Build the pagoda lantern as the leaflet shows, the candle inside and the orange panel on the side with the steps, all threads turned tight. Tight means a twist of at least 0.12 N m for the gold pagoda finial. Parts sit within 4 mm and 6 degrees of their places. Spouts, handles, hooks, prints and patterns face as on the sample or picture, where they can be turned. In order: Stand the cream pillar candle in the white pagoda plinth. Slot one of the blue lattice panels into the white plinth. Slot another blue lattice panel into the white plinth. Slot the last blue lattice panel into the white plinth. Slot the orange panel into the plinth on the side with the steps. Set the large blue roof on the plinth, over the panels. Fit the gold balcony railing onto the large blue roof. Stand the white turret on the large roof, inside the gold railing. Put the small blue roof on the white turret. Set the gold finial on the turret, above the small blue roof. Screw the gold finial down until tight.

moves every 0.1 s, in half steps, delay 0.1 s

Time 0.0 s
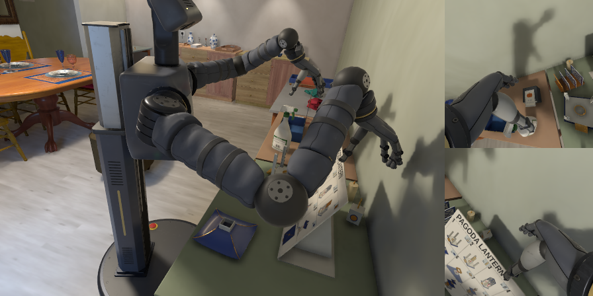C527 R597575399500600500600500504096t515488623i521606624m504606625r487607622l472604602e530568344 L586563507500600500400500496096t515512623i521394624m504394625r487393622l472396602e521552566

hold
R500496500 L500496500
R500486500e500486500 L500486500e500486500
R500472500e500472500 L500472500e500472500
R498460501e500462500 L498460501e500462500
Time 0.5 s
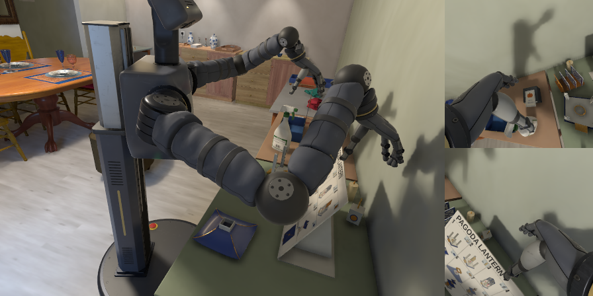C527 R597573399500600500600500504096t515488623i521606624m504606625r487607622l472604602e530567344 L586561507500600500400500496096t515512623i521394624m504394625r487393622l472396602e521551566

R497452500e501456502 L497452500e502456499
R500446500e501450502 L500446500e503450497
R500452500e500452500 L500450500e502452499
R500454500e500454500 L500454500e500454500
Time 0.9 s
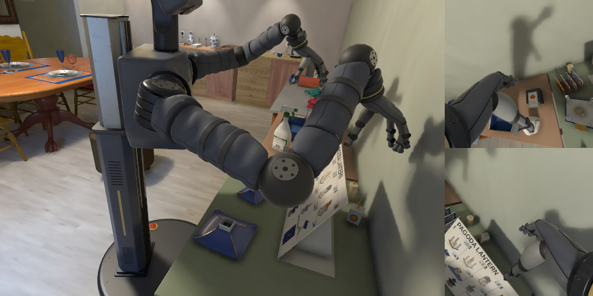C527 R597562399500600500600500504096t515488623i521606624m504606625r487607622l472604602e531558344 L586550507500600500400500496096t515512623i521394624m504394625r487393622l472396602e521541566

R500454500e500454500 L500454500e500454500
R500454500e500454500 L500454500e500454500
R500456500e500456500 L500456500e500454500
R500458500e500458500 L500458500e498456501
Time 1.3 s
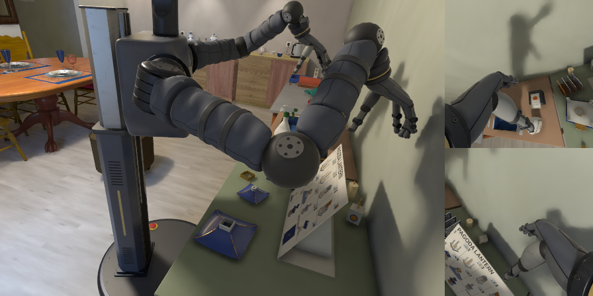C527 R597552399500600500600500504096t515488623i521606624m504606625r487607622l472604602e531548344 L586541507500600500400500496096t515512623i521394624m504394625r487393622l472396602e521531566

R500458500e500458500 L500458500e500458500
R500458500e500458500 L500460500e500460500
R499458498e500458500 L500458500e500460500
R499460498e500460500 L498460501e500460500
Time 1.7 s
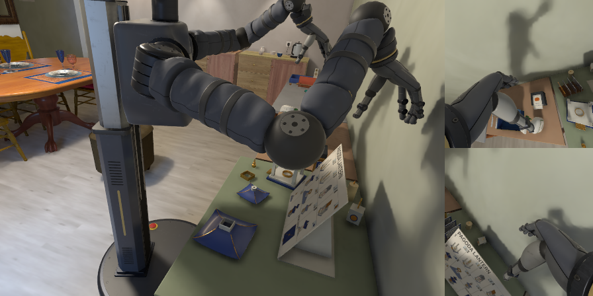C527 R597543399500600500600500504096t515488623i521606624m504606625r487607622l472604602e531539344 L586532507500600500400500496096t515512623i521394624m504394625r487393622l472396602e521522566

R498466501e499464498 L497466500e498464501
R498478501e496472498 L499480498e497472503
R500492500 L500492500
hold
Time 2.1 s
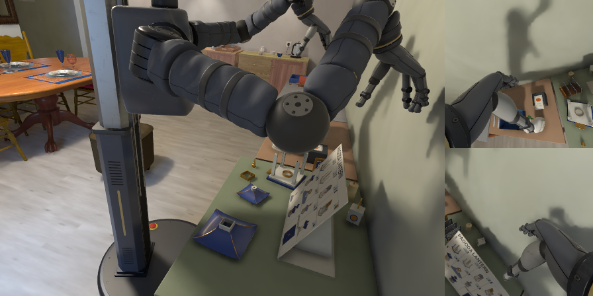C527 R597537399500600500600500504096t515488623i521606624m504606625r487607622l472604602e530531344 L585526507500600500400500496096t515512623i521394624m504394625r487393622l472396602e521515566

hold
hold
hold
B500500498
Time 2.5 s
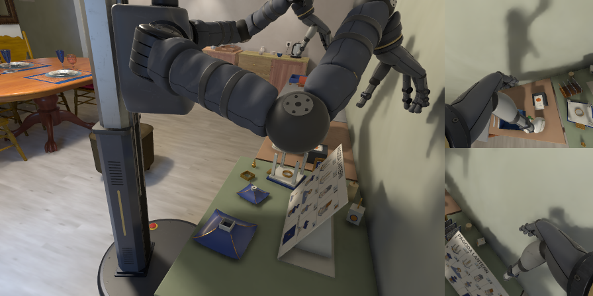C527 R597537399500600500600500504096t515488623i521606624m504606625r487607622l472604602e530531344 L586526507500600500400500496096t515512623i521394624m504394625r487393622l472396602e521514566

B501500489
B503500474
R499500496 L502500496 B505500457
B507500444
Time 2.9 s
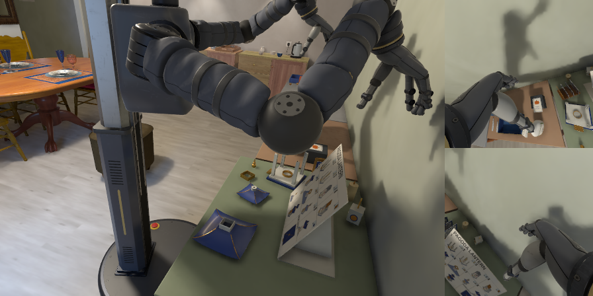C527 R595537392500600500600500499096t515488623i521606624m504606625r487607622l472604602e527531341 L589526501500600500400500501096t515512623i521394624m504394625r487393622l472396602e525514564

R499502493 L502500493 B508500435
B509499430
B509499429
B508499432
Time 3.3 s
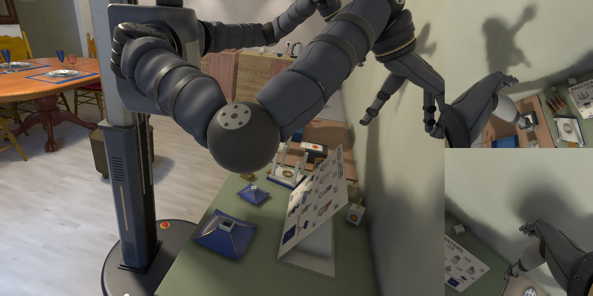C527 R584537363500600500598500479096t515488623i521606624m504606625r487607622l472604602e509531328 L600526471500600500402500521096t515512623i521394624m504394625r487393622l472396602e548514547

B507500439
B506500449
B504500463
R501498504 B502500479
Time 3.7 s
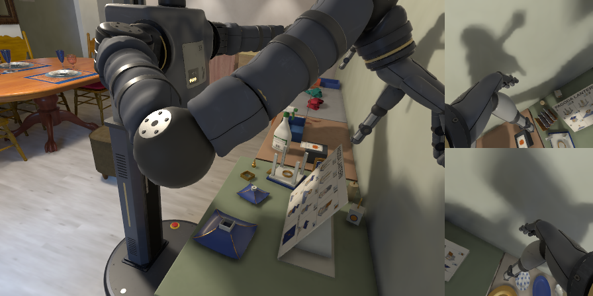C527 R570537341500600500593500463096t515488623i521606624m504606625r487607622l472604602e488531319 L604526445500600500407500537096t515512623i521394624m504394625r487393622l472396602e567514527

L500500506
R502498506
hold
hold
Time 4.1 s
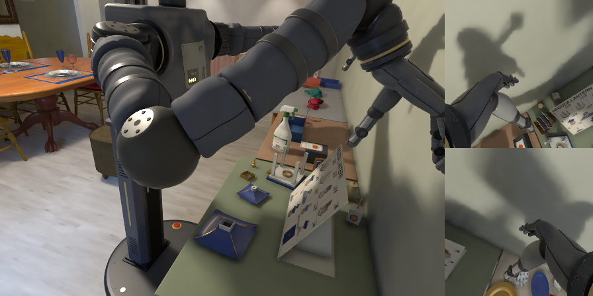C527 R568537339500600500592500461096t515488623i521606624m504606625r487607622l472604602e484531318 L604526442500600500408500539096t515512623i521394624m504394625r487393622l472396602e570514522

hold
L500498500
hold
hold
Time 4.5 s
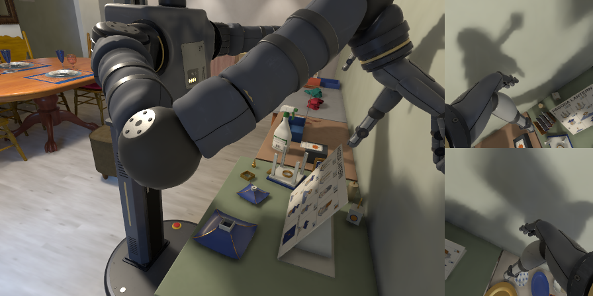C527 R568537339500600500592500461096t515488623i521606624m504606625r487607622l472604602e484531318 L604526442500600500408500539096t515512623i521394624m504394625r487393622l472396602e570514523

hold
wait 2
Li501500500r500507501l500501501
Li502500500m501500500r500533498l501518507
Li502500500m502500500r501561474l505549500
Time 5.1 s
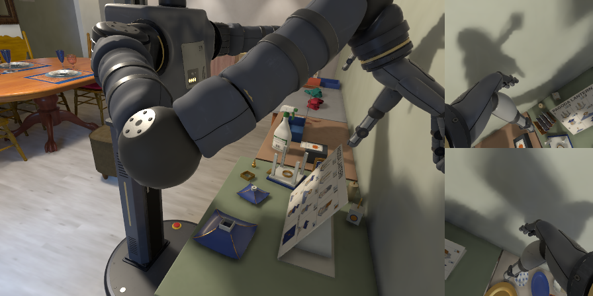C527 R568537339500600500592500461096t515488623i521606624m504606625r487607622l472604602e484531318 L604526442500600500408500539096t515512623i521394624m504394625r488395622l472396602e570514523

Lr502555453l507562474
Lr500530450l505543454
Li501500500r501508473l502516462
Lr501501492l501501482
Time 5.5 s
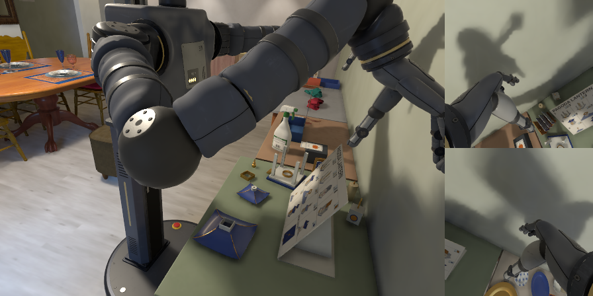C527 R568537339500600500592500461096t515488623i521606624m504606625r487607622l472604602e484531318 L604526442500600500408500539096t515512623i523394624m506394625r489459578l478461581e570514523

Lr501500498l501500496
L501508502500504500500t500493501i500511501m500508500r500499496l500500495
L506522500502512499500t500488501i500515501m500512500
L511544504506522498500t500487501i500513500m500512500
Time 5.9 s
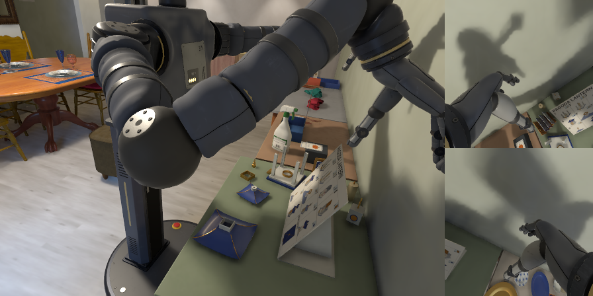C527 R568537339500600500592500461096t515488623i521606624m504606625r487607622l472604602e484531318 L604526442500600500408500540096t515511623i524397625m506396625r490460569l479461562e570515523

L518568506507534496500t500487500i500504500m500512500
L525590508508544494500t500494500i500505500m500505500
L529608509509554492500t500495500m500505500
L530618511509558489500t500497500i500502500m500501500
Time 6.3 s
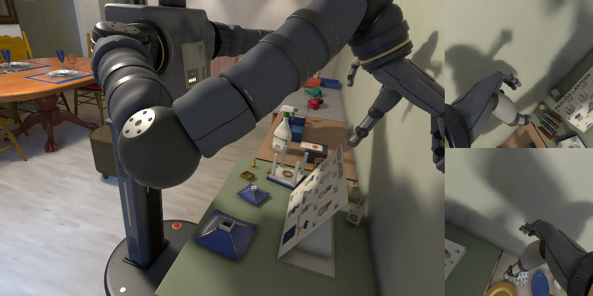C527 R568537339500600500592500461096t515488623i521606624m504606625r487607622l472604602e484531318 L608540443503600505420500560070t515495624i524410625m506411625r490460566l478461559e568522528

L530622511508560488500t500490500i500503500m500505500r500500498l501499499e479544531
L530622511507562486500t500498500i500501500m500501500r500500499l501500500e481538524
L530622511505562485500t500501500m500501500
L529622512504562483500r500500501l500500501
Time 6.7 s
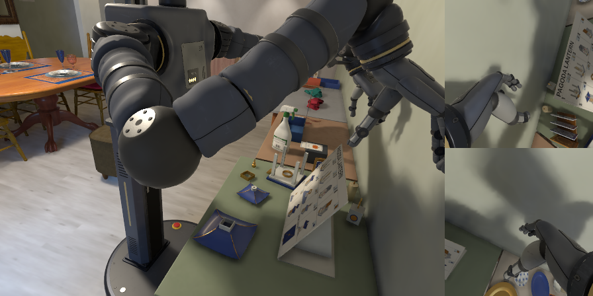C527 R568537339500600500592500461096t515488623i521606624m504606625r487607622l472604602e484531318 L615565446514599508454499589059t515489624i524414625m506414625r490460565l479461559e564531534

L530622514503562485500
L529622515500562484500
L526622515499562483500
L523614515497556484500
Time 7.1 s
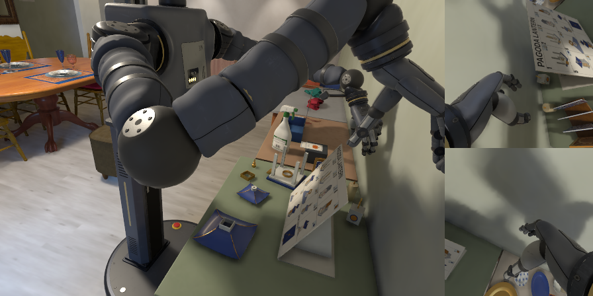C527 R568537339500600500592500461096t515488623i521606624m504606625r487607622l472604602e484531318 L621592448527596500498500600063t515492624i524414625m506413625r490460566l479461560e561541533

L523598509498544488500
L522578505498530491500
L514554501500518494500
L507532499500510497500
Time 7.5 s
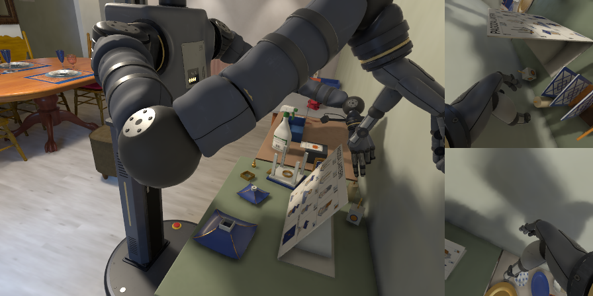C527 R568537339500600500592500461096t515488623i521606624m504606625r487607622l472604602e484531318 L627613450533594489530501595063t515492624i524414625m506413625r490460566l479461560e561552525

L503512500500504497500
hold
hold
hold
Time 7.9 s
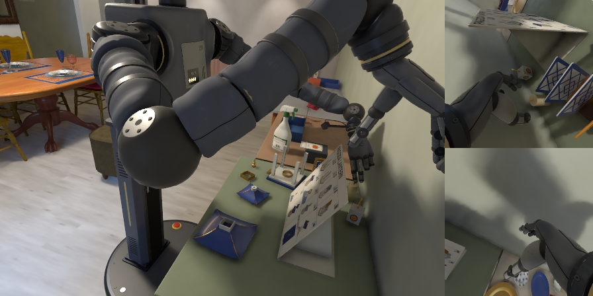C527 R568537339500600500592500461096t515488623i521606624m504606625r487607622l472604602e484531318 L628618450534593488534500594063t515492624i524414625m506413625r490460566l479461560e561554523

L500512500t500495500i500505500m500505500
L500526500e502504493
L498540501t500495500i500505500m500505500
L500542500t500496500i500505500m501505500
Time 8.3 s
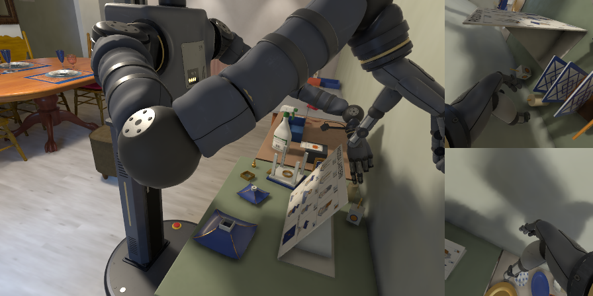C527 R568537339500600500592500461096t515488623i521606624m504606625r487607622l472604602e484531318 L627620450534593488534500594056t515489624i524418625m506417625r490460566l479461560e561555522

L500540500t500496500m501505500
L500530500i500502500m500502500
L500522500t500490499i500505499m500504499r500500498l500500498
L499516498t500498500i500502500m500502500r500500499l501500500
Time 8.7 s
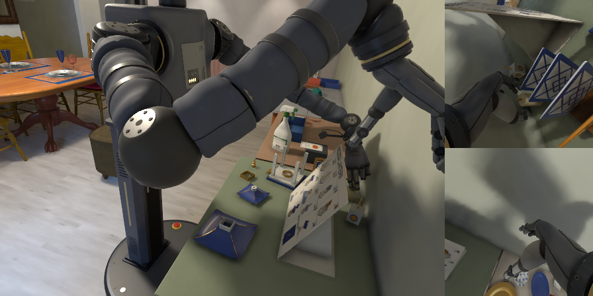C527 R568537339500600500592500461096t515488623i521606624m504606625r487607622l472604602e484531318 L628628450534593488534500594047t515484624i524422625m507422625r490460566l479461560e560558519

L500508500t500501500i500499500m500501500r500501500l501500500
Li500498500m500499500r500500501l500500501
L500500500m500499500
hold
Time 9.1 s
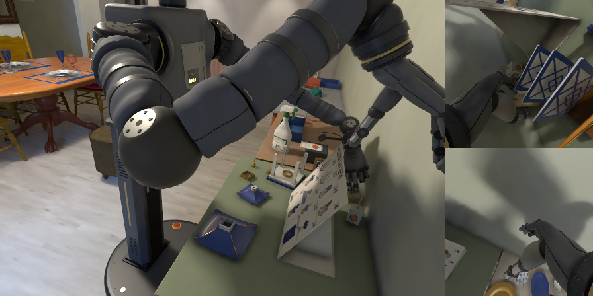C527 R568537339500600500592500461096t515488623i521606624m504606625r487607622l472604602e484531318 L627631450534593488534500594044t515483624i524423625m506424625r490460566l479461559e560559518

Lt500496500i500503500m500504500
Lt500488500i500511500m500512500
Lt500488500
Lt500499500i500501500m500501500
Lt500495499i499500500m500501499r500500499l501500499
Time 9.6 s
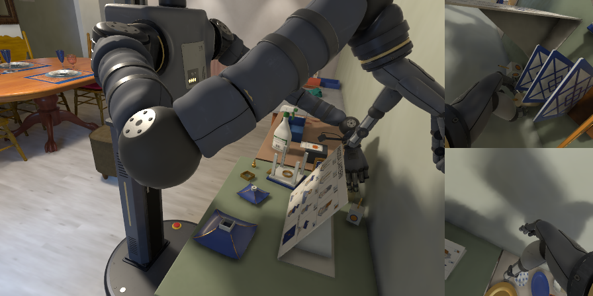C527 R568537339500600500592500461096t515488623i521606624m504606625r487607622l472604602e484531318 L627631450534593488534500594028t515475625i524432625m507432625r490460566l478461560e560559518

Lt501487497i499504499m500505498r500500497l501500497
Lt502479494i499510498m499510497
Lt501482495m499510497r500500497l501500497
Lt501482495i499510498m499511497r500500497l501500498
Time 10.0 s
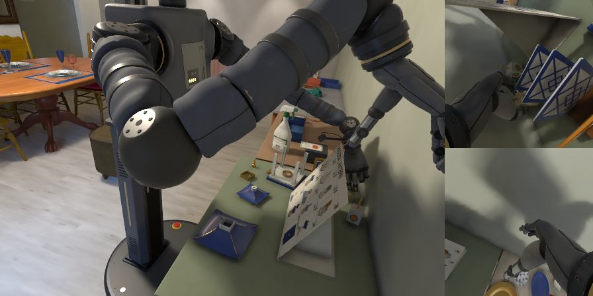C527 R568537339500600500592500461096t515488623i521606624m504606625r487607622l472604602e484531318 L627631450534593488534500594026t515473624i523431625m506432625r490460564l479461557e560559518

Ll500500498
Lr500500497l500500498
L500498500l500500498
L501484502r500499497l500499498
L501466502
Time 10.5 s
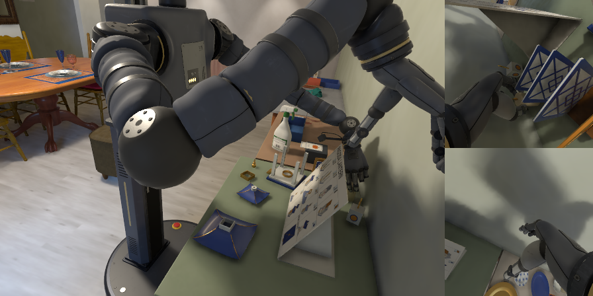C527 R568537339500600500592500461096t515488623i521606624m504606625r487607622l472604602e484531318 L627631450534593488534500594025t515473624i524432625m506433625r490460560l479461554e560559518

L498442504
L494424508501498502500m500509496r500499498l500499498
L489406512501494502500e503450553
L481396511500490500500
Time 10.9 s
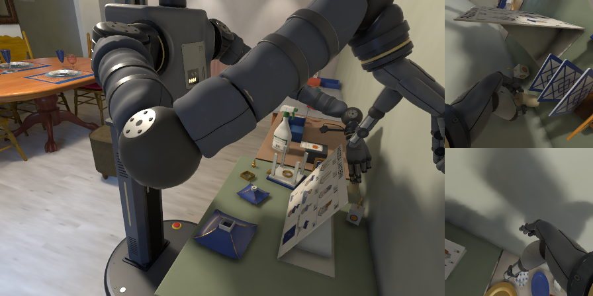C527 R568537339500600500592500461096t515488623i521606624m504606625r487607622l472604602e484531318 L627620451534593488533500594025t515473624i524432625m505434625r490459558l478459552e561555523

L463396516500484500500m501506497r499499499l500499499
L447404521498480501500
L434416530498474501500
L423428536500470500500
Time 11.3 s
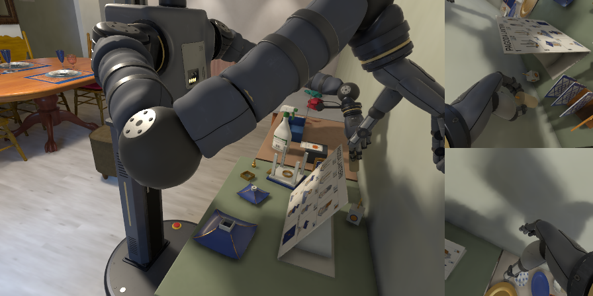C527 R568537339500600500592500461096t515488623i521606624m504606625r487607622l472604602e484531318 L620598455535593492523500597024t515473624i524432625m506435624r490458556l478458551e558543538

L413452543500464500500
L407478545500462503500
L405510546500460503500
L407536545498460501500
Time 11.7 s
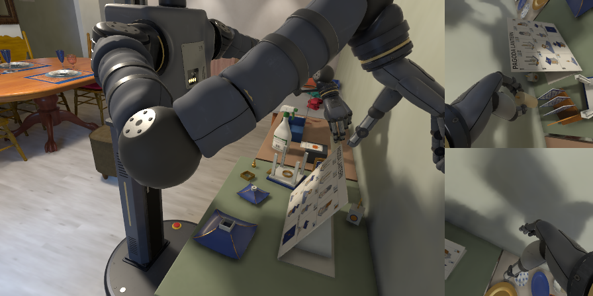C527 R568537339500600500592500461096t515488623i521606624m504606625r487607622l472604602e484531318 L602587464536593502497499600024t515473624i524432625m506435624r490458556l478458551e547534555

L413556543498464501500i498511497m500506499r500499500
L423566539498468501500
L434578533500472500500
L444586527500476500500
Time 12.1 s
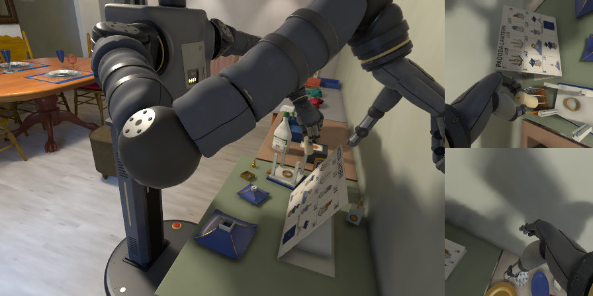C527 R568537339500600500592500461096t515488623i521606624m504606625r487607622l472604602e484531318 L584598473534593510471500596024t515473624i524432625m506435625r490457556l478458551e536529564

L462586520500482500500
L476578512500488500500
L490560506
L496540501
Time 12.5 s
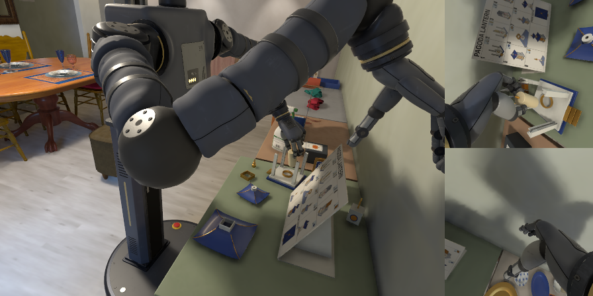C527 R568537339500600500592500461096t515488623i521606624m504606625r487607622l472604602e484531318 L574615477533593515458500591024t515473624i524432625m506435625r490457556l478458551e534535564

L500520500
hold
hold
hold
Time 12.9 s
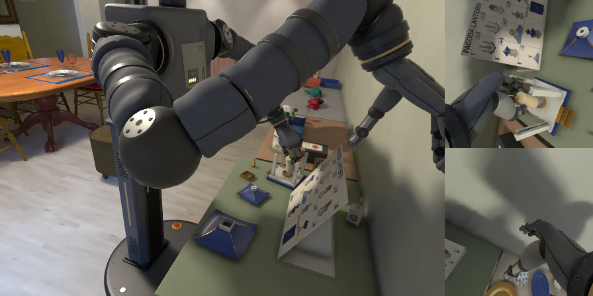C527 R568537339500600500592500461096t515488623i521606624m504606625r487607622l472604602e484531318 L574621478533593515458500591024t515473624i524432625m506435625r490457556l478458551e534539563

L501500502498498504500
L503502503495498507500
L503502503494500508500
L501502504492500509500
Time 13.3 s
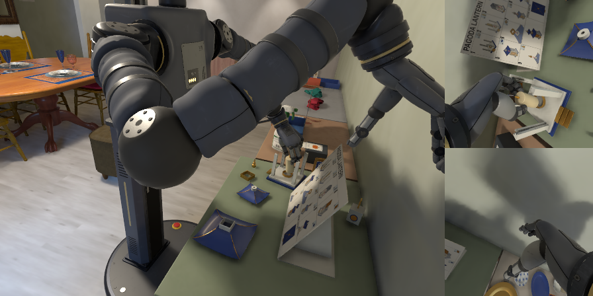C527 R568537339500600500592500461096t515488623i521606624m504606625r487607622l472604602e484531318 L574621478529595513457501590024t515473624i524432625m506435625r490457556l478458551e534538563

L501502504494500508500
L503502503494500508500
L501504502495500510500
L501504502495500510500
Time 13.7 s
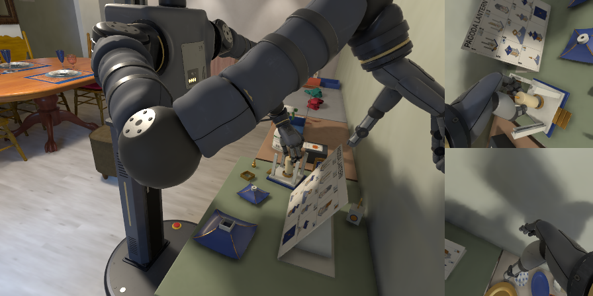C527 R568537339500600500592500461096t515488623i521606624m504606625r487607622l472604602e484531318 L574622478523597508457502590024t515473624i524432625m506435625r490457556l478458551e534536563

L501508502
L501512502498500501500
L498516501
L498514501
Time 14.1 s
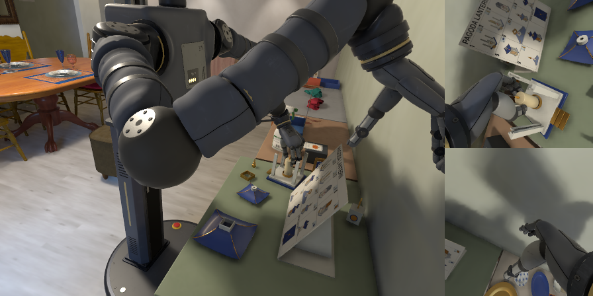C527 R568537339500600500592500461096t515488623i521606624m504606625r487607622l472604602e484531318 L574624479520598506457503590024t515473624i524432625m506435625r490457556l478458551e534536563

L500510500
hold
hold
Lt502486496i498509497m500504498
L500500500t501495499i499503499m500502499
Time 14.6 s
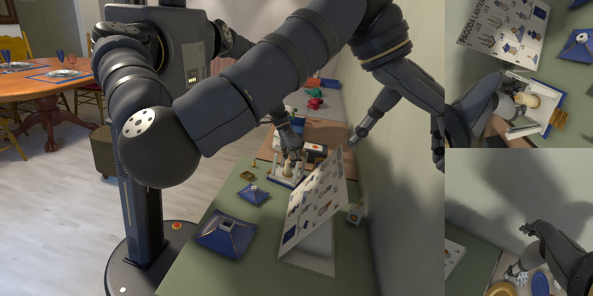C527 R568537339500600500592500461096t515488623i521606624m504606625r487607622l472604602e484531318 L574626479520598506457503590024t514473624i524432625m506434625r490457556l478458551e534537563

L500498500t500501500i500499500m500499500
L499492498t500502500i500498500m500498500
L499480498t500503500i500497500m500497500
L500464500t500504500i500496500m500496500
L507442505498502501500t500508500i500493500m500491500r500502503l501502504
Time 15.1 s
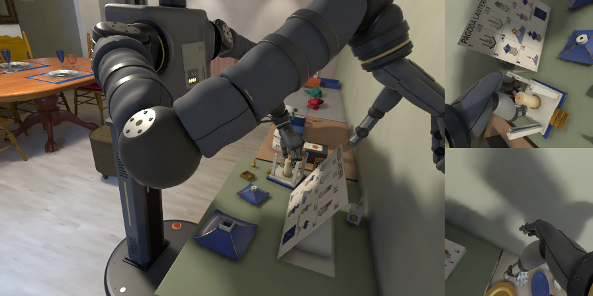C527 R568537339500600500592500461096t515488623i521606624m504606625r487607622l472604602e484531318 L574625479520598507457503590029t514475624i524430625m506433625r490457556l478458551e534536563

L515428505500506503500i500495500r500503504l500501503
L534440500500514506500r500501505l501502506
L549460490499522508500r500500503
L558468485498526510500t501501500r500500502l500500502
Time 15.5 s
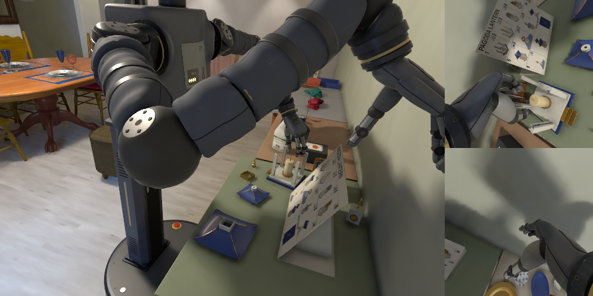C527 R568537339500600500592500461096t515488623i521606624m504606625r487607622l472604602e484531318 L578611479518598505462502592044t514483624i524423625m506424625r490460560l478460554e533529565

L563476481499528511500r500500502l500500502
L574486479499532514500r500500502e550528457
L583494474499538514500r500500502e561536442
L583506474499538514500r500500502l501500501
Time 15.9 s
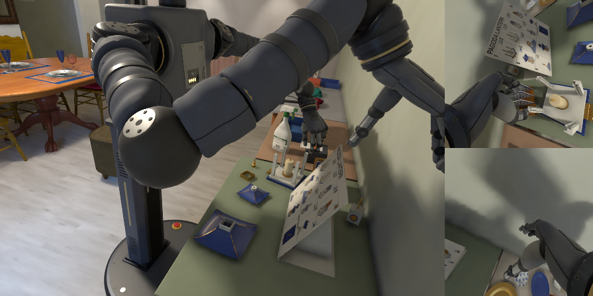C527 R568537339500600500592500461096t515488623i521606624m504606625r487607622l472604602e484531318 L591606476511599502481500598045t515483624i524423625m506423625r490459563l478460558e541532560

L576522478500534513500r500500502l501500501
L557528483501526510500
L536526490501516504500r500501501
L516518497501508502500
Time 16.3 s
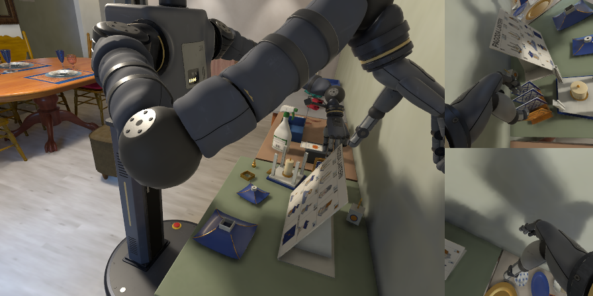C527 R569537339500600500592500461096t515488623i521606624m504606625r487607622l472604602e484531318 L607610471501600499506501600045t515483624i524423625m506423625r490459565l479460559e554541545

hold
Ll500500501
hold
L500502500t500498500i500501500m500501500
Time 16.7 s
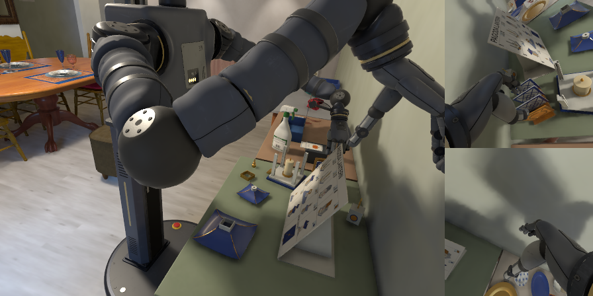C527 R568537339500600500592500461096t515488623i521606624m504606625r487607622l472604602e484531318 L609612471500600500509500600045t515483624i524423625m506423625r490460566l479461559e555543542

Lt500490500i500510500m500509500
L500504500t500488500i500512500m500511500
L501512502t500489500i500512500m500511500
L500522503t500500499i500501500m501500500
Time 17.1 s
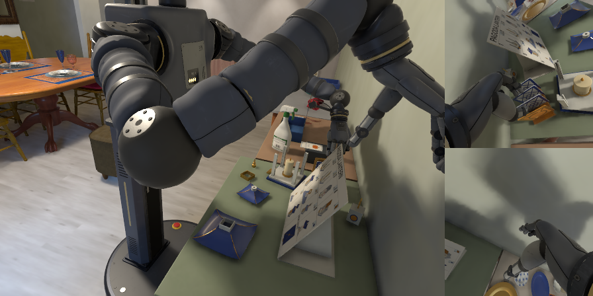C527 R568537339500600500592500461096t515488623i521606624m504606625r487607622l472604602e484531318 L609613471500600500509500600026t515474624i524433625m506432625r490460566l479461560e555543542

L498528501t500495499i499503499m500502499r500499499l500500499
L500530500t500498500i500504500m500504500r500499500l500501500
L502528499t500498500i500504500m500504500
L500524500t500498501m500504501r500500501
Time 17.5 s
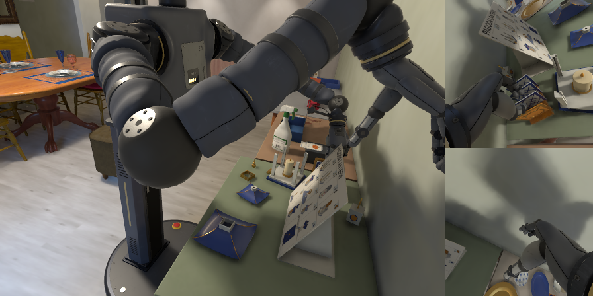C527 R568537339500600500592500461096t515488623i521606624m504606625r487607622l472604602e484531318 L609619471500600500509500600018t515470624i524437625m506436625r490459565l478461560e555546540

L500518503t500497500i500501500m499500500
Lt501491498i499504499m499502499r500500498l501499498
Lt501484495i499508498m500505498r500500497
Lt501486495i499508498m500505499r500500497l501499497
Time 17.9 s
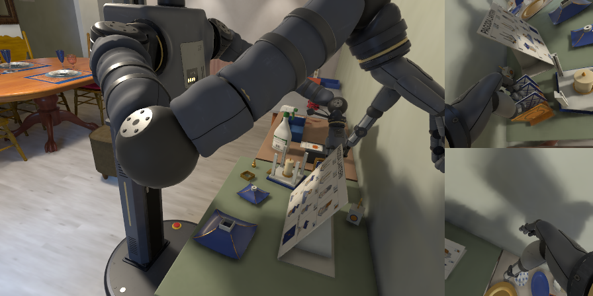C527 R568537339500600500592500461096t515488623i521606624m504606625r487607622l472604602e484531318 L609619470501600498509502600008t516464623i523441625m506441623r490459565l479461559e555547540

Lr500500497l501500497
Lt499509503i501494501m500495503r500500502l500500502
L498514504t499511504i501493502m500493504r500500502l500500502
L500508506t498512504i501493502m500492505l500500502
